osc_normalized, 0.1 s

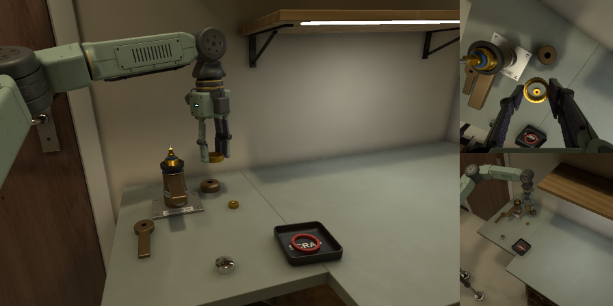R 741 -204 130, 0 0 -100, 69 -73 0, 45. Camera 86 -233 339, 95 -1 -31, -3 -100 -4

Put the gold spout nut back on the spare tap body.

[-0.018, 0.110, 0.114, -0.001, -0.003, 0.227, 0.34]
